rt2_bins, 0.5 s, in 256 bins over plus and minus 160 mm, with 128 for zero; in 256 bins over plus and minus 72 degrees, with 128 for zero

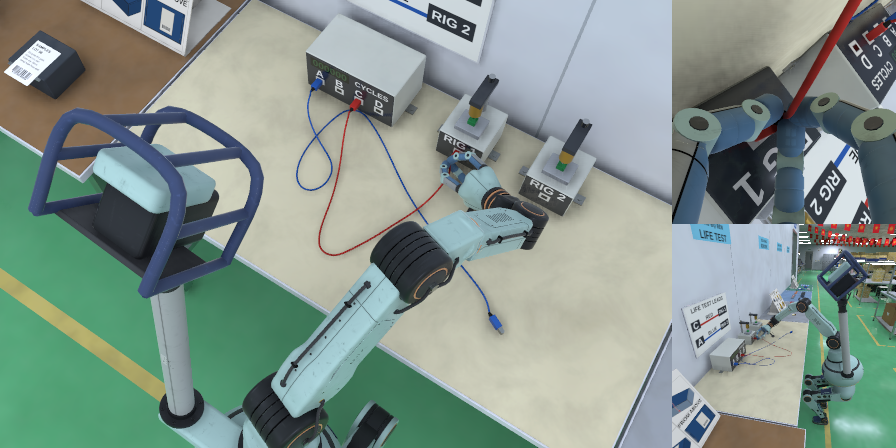R 626 21 44, 41 82 -40, -11 48 87, 2, tips 0 -9 147, 8 7 145, -3 7 143. Base. Camera -175 -239 1355, 37 26 -89, 56 -83 -2

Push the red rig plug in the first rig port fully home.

0 126 128 127 128 128 128 255 128 128 128 128 128 128 128 128 128 128 128 128
